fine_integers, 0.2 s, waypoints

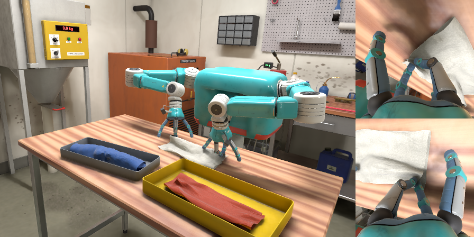R 357 -129 39, 25 25 -93, -66 -66 -36, 0, tips 0 -2 123, 75 0 122, 0 5 127, -75 0 122. L 373 123 34, -26 -1 -96, 96 1 -26, 0, tips 0 7 122, 76 0 122, 0 -6 123, -83 0 119. Base. Camera 1237 571 450, -75 -59 -28, -63 78 4
35740,-12866,3910,-25861,10712,-1999,0,0,-153,12317,7549,0,12157,0,514,12746,-7538,0,12163,37310,12327,3379,-20721,-20888,2863,0,0,662,12164,7551,0,12222,0,-636,12304,-8305,0,11880,0,0,0

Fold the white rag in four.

34774,-12940,2590,-25555,10581,-2193,0,0,2260,10409,7557,0,12151,0,-3817,9167,-7582,0,12116,36511,12235,2654,-20516,-20694,3134,0,0,-1407,10634,7542,0,12229,0,2659,9519,-8495,0,11717,-17,0,0
